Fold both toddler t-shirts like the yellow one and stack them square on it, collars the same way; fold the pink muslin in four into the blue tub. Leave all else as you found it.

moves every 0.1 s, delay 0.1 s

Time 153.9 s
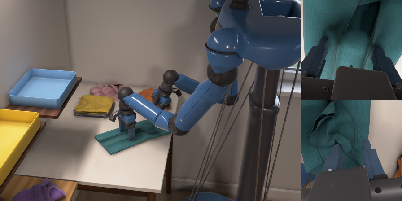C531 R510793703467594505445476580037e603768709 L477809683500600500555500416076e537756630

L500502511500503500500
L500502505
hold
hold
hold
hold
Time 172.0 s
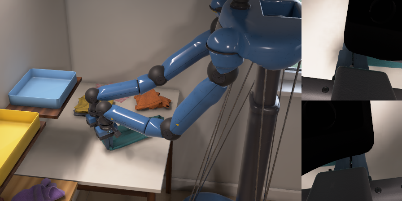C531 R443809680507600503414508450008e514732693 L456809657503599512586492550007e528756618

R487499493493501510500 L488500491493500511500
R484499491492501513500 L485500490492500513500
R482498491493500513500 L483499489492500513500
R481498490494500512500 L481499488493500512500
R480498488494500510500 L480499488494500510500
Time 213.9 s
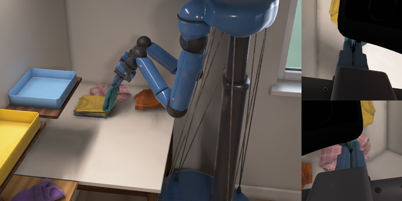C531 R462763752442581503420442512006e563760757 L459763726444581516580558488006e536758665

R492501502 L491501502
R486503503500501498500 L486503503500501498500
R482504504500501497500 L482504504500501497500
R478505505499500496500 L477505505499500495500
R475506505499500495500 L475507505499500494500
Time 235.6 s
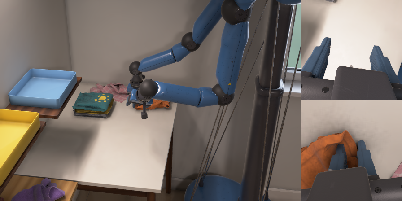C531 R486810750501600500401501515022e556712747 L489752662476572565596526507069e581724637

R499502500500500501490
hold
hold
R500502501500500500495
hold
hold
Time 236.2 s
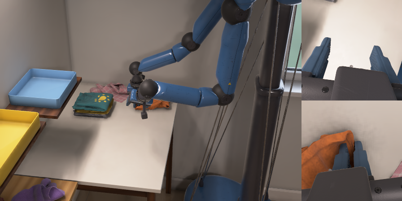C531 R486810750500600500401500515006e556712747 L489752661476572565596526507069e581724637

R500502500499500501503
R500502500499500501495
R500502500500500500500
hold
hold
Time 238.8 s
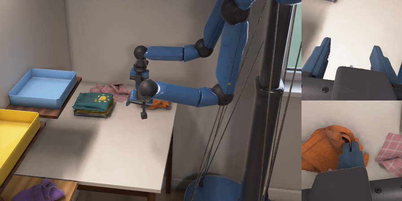C531 R489785749491600501402491515002e572719746 L489753662476572565596526507069e581724637

R504462495502500510500
R504460493502500510500
R504459492502500510500
R503458492501500510500
R502458491501500510500
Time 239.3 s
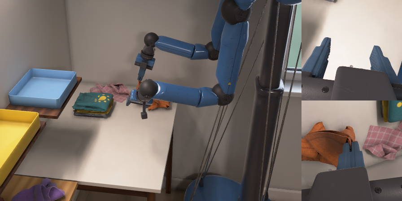C531 R491760746470595504406470514002e586723744 L489753662476572565596526507069e581724637

R501459491502500510500
R499459491502500510500
R497460490501500511500
R495461489501500511500
R494461488502500511500
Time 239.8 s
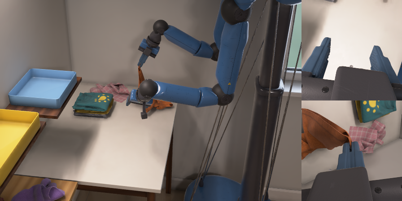C531 R491740741454588507413453513002e589723744 L489753662476572565596526507069e581724637

R494461486502500511500
R494462486502500511500
R494462485502500511500
R493462485501500511500
R494463486501500510500
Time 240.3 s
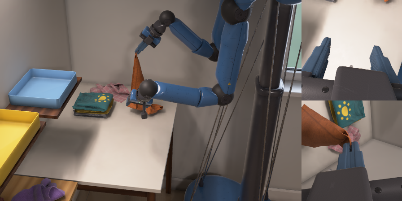C531 R488718733436576510424436511002e587723741 L489753662476572565596526507069e581724637

R494465487502500510500
R494466488502499510500
R495467489501499509500
R496468491501500508500
R496469491501500508500
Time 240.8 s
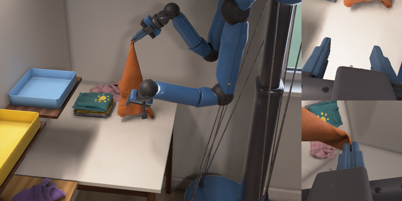C531 R485699726424564511437423509002e580721738 L489753662476572565596526507069e581724637

R496471491501500507500
R496471492501500507500
R496472493501500507500
R496478494501500506500
R497484496501500504500
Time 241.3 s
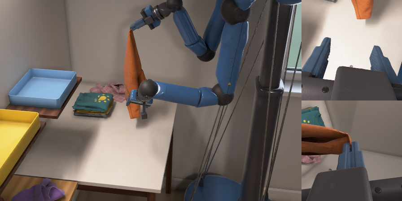C531 R482683722416553513448415508002e573719733 L489753662476572565596526507069e581724637

R499491498500500502500
hold
R500500501500500501500
hold
hold
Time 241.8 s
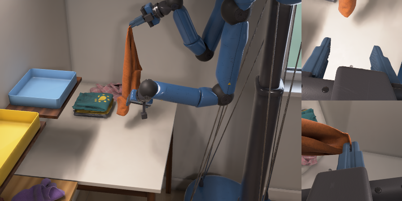C531 R482680721414550513450414507002e571718731 L489753662476572565596526507069e581724637

hold
hold
hold
hold
R501499500
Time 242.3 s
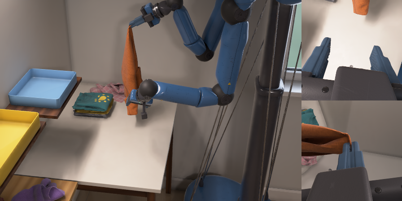C531 R482680721414550513450413507002e571718731 L489753662476572565596526507069e581724637

hold
hold
hold
hold
hold
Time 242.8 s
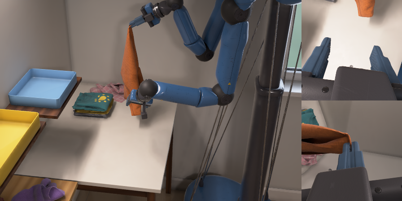C531 R482680721414550513450413507002e571718731 L489753662476572565596526507069e581724637

hold
hold
hold
hold
hold
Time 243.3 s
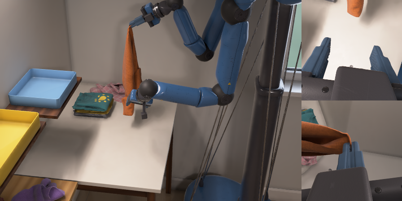C531 R482680721414550513450413507002e571718731 L489753662476572565596526507069e581724637

hold
hold
hold
hold
hold
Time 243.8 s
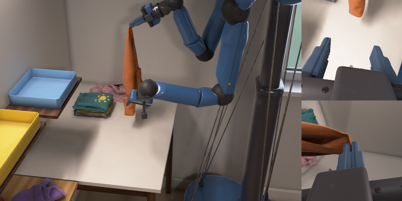C531 R482680721414550513450413507002e571718731 L489753662476572565596526507069e581724637

hold
hold
hold
hold
hold
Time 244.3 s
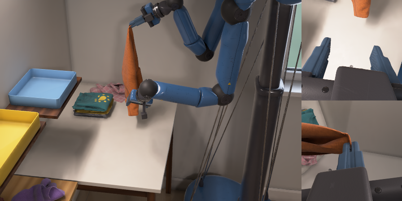C531 R482680721414550513450413507002e571718731 L489753662476572565596526507069e581724637

hold
hold
hold
hold
hold
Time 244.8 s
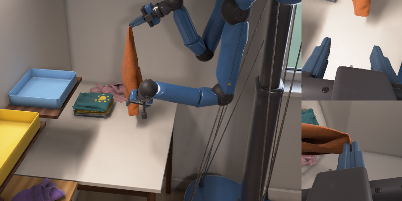C531 R482680721414550513450413507002e571718731 L489753662476572565596526507069e581724637

hold
hold
hold
hold
hold
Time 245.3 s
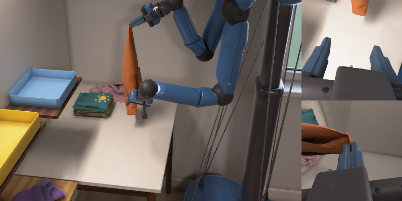C531 R482680721414550513450413507002e571718731 L489753662476572565596526507069e581724637

hold
hold
hold
hold
hold
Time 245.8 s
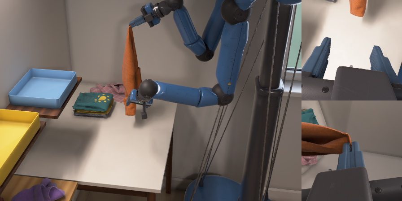C531 R482680721414550513450413507002e571718731 L489753662476572565596526507069e581724637

hold
hold
hold
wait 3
R500500499500497500500
R500500498500493500500
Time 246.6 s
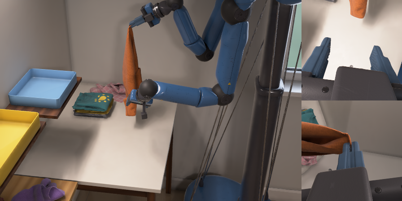C531 R482680721414550511450414507002e571718732 L489753662476572565596526507069e581724637

R501499497500490500500
R501499497500487500500
R501500497500486501500
R502500497500486501500
R502500496500486500500
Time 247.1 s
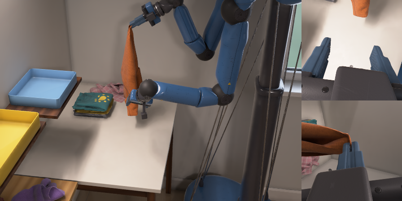C531 R482680719414550493450413496002e573719735 L489753662476572565596526507069e581724637

R501499496500486500500
R501499496500487500500
R501499496500487500500
R501500496500486500500
R501500497500486500500
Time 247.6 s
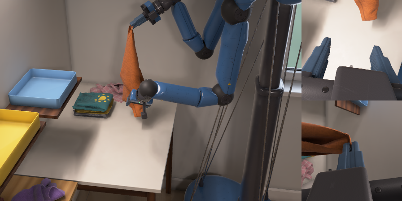C531 R483680717418550471453413483002e572719740 L489753662476572565596526507069e581724637

R502500497500486500500
R502500496500486500500
R502500496500486500500
R502500496499485500500
R501499496499484501500
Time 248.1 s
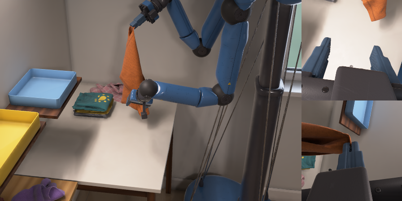C531 R484680715431550448460413470002e568718745 L489753662476572565596526507069e581724637

R501499496499484501500
R502500496499485500500
R503499496500485500500
R503499496500485501500
R503500496499485501500
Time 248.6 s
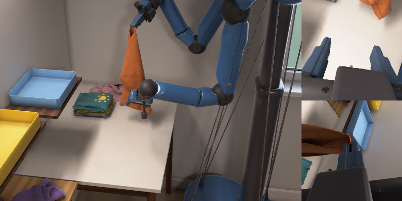C531 R485680712449548429472412461002e563715749 L489753662476572565596526507069e581724637

R502500497499484500500
R502500497500484500500
R502499497500485501500
R502499497499485501500
R502500497499488500500
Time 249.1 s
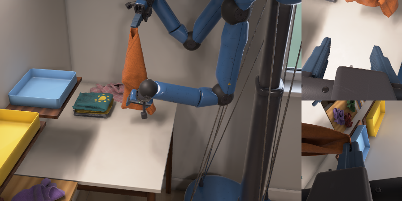C531 R486680711469547417484412456002e557712751 L489753662476572565596526507069e581724637

R502499498500491500500
R502499499500495500500
hold
hold
R500500500
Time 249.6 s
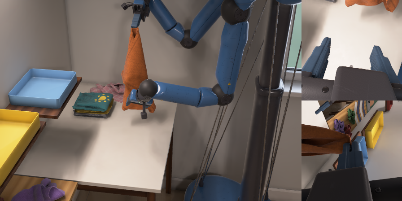C531 R486680710479546414489411455002e553710752 L489753662476572565596526507069e581724637

hold
hold
hold
hold
hold
hold
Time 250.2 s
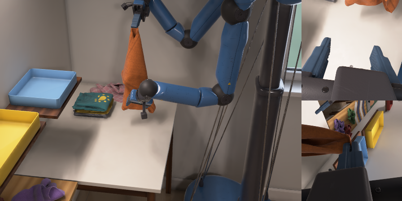C531 R486680710479547414489411455002e553710752 L489753662476572565596526507069e581724637

hold
hold
hold
hold
hold
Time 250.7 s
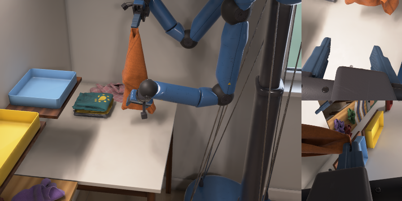C531 R486680710479547414489411455002e553710752 L489753662476572565596526507069e581724637

hold
hold
hold
hold
hold
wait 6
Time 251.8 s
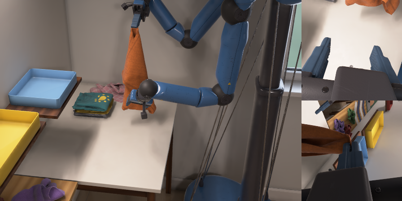C531 R486680710479547414489411455002e553710752 L489753662476572565596526507069e581724637

hold
hold
hold
hold
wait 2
R499500499500503500500 L502498501501498500500
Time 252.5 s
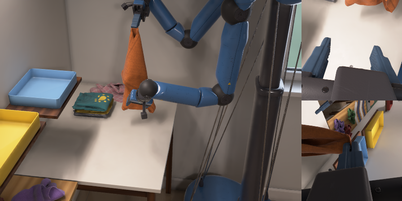C531 R486680710479547414489411455002e553710752 L489753662476572565596526507069e581724637

R497500497500507500500 L504496503501496500500
R495499496500511500500 L506494504502495500500
R494499496500513500500 L507492505503494500500
R494499495500514500500 L508491505503493500500
R494499495500515500500 L508492505503493501497
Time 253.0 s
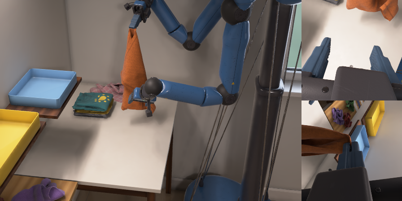C531 R483680708464547419481412457002e557712750 L492750664470569565595526517069e586724638

R493500495500515500500 L507493505504493501500
R493500495500514501500 L506492505504494500500
R493500496500514500500 L506492505503494500500
R492500495500515500500 L506493505503493500495
R492500495500515500500 L505494505503493500500
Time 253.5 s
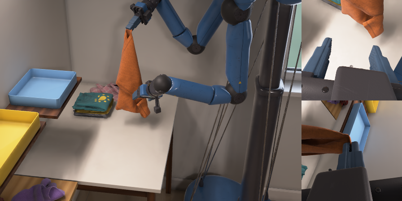C531 R479680705441547434469412465002e563716744 L496745667460565565592525532064e597723640

R493500495500514500500 L505494505504494501500
R494499495500514500500 L504494505504494501500
R493500495500515500500 L504494505503493500500
R493500495500515500500 L503494506503493500500
R493500495500514500500 L502494506503493500496
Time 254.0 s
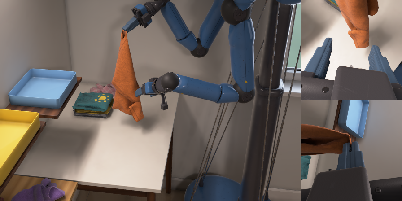C531 R475680703427547451461412474002e565717740 L498742669452561563587523544064e603722640

R493499495500514500500 L502495505503493500500
R493499495501514500500 L501495505504494501495
R493499495500515500500 L501496506504494500500
R493500495500515500500 L501496506503494499500
R493500494500514500500 L500496505503494499500
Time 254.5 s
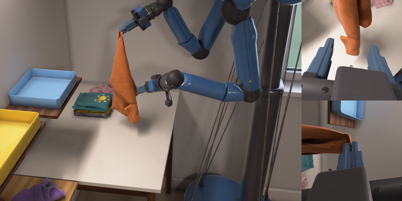C531 R471680700416547473455412486002e566716733 L498740673444557561581519556059e609721639

R493500494500514500500 L500496505504494499500
R494499494500515500500 L501496506504494499500
R494500494500515500500 L501496506503494499497
R493500494500514500500 L500497506503494499500
R493500494500514500500 L500497505503494499495
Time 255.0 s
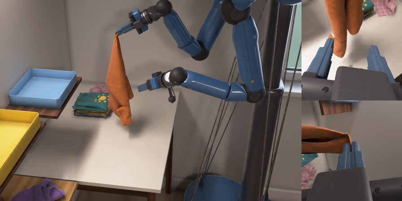C531 R467680697412547498453412499002e564714724 L498738676439555557574514566059e613720636

R493499493500514500500 L500497505504494499500
R493499493500514500500 L500497506504494499500
R494499493500515500500 L501497506503494499500
R494500493500515500500 L501498505503494499500
R493500492500514500500 L501498505504494498500
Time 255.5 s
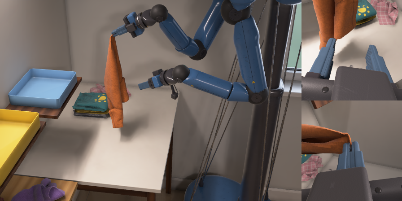C531 R463680693415547525455412513002e559707713 L498736679433552553565507576054e615719631

R493500492500514500500 L501498506504494499497
R494499492500514500500 L500498506503494499500
R494499492500514500500 L500498506503495499500
R495500493500512500500 L500498505503496499500
R497500495500508500500 L501499503502497499497
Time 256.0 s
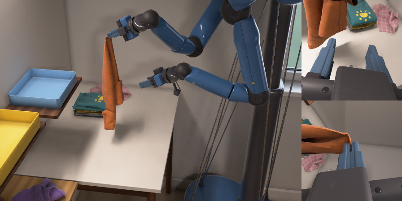C531 R459680688425547546460412524002e553699704 L499735682429551549557500582051e615719628

R498499498500504500500 L501499502501498500500
R500499500
hold
hold
hold
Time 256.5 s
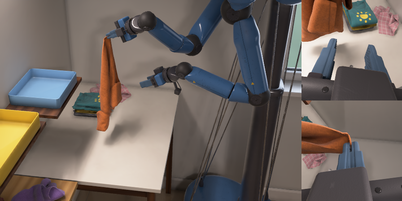C531 R459680688426547549460412526002e552697702 L499735683428550548555500583050e615718627

hold
hold
hold
hold
hold
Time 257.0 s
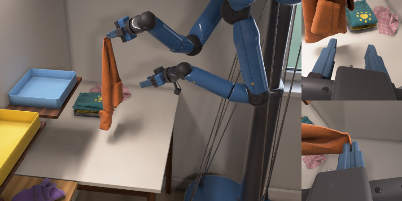C531 R459680688426547549460412526002e552697702 L499735683428550548555500583050e615718627

hold
hold
hold
hold
hold
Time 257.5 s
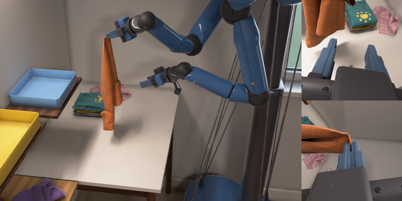C531 R459680688426547549460412526002e552697702 L499735683428550548555500583050e615718627

hold
hold
hold
hold
hold
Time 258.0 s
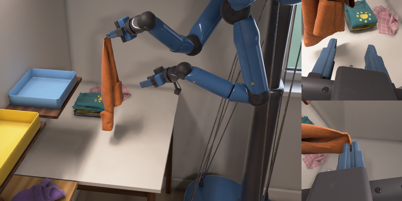C531 R459680688426547549460412526002e552697702 L499735683428550548555500583050e615718627

hold
hold
hold
hold
hold
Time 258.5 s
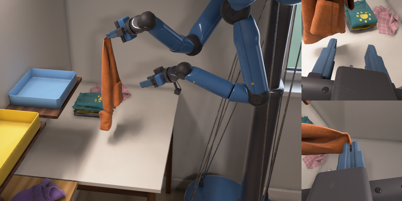C531 R459680688426547549460412526002e552697702 L499735683428550548555500583050e615718627

hold
hold
hold
hold
hold
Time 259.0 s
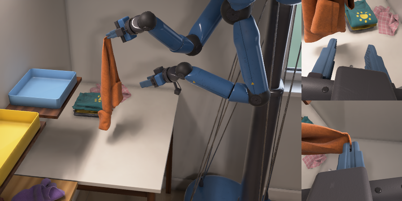C531 R459680688426547549460412526002e552697702 L499735683428550548555500583050e615718627

hold
hold
hold
hold
hold
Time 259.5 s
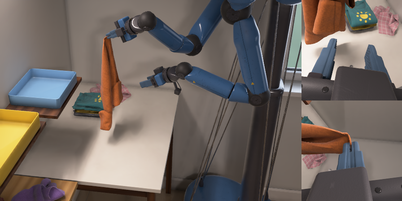C531 R459680688426547549460412526002e552697702 L499735683428550548555500583050e615718627

hold
hold
hold
hold
hold
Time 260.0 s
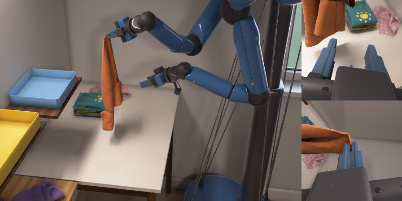C531 R459680688426547549460412526002e552697702 L499735683428550548555500583050e615718627

L499500500
L496500502501499501500
L493501506502497503496
L490502509502495505500
L487502511502495506493
L486502511503495506500
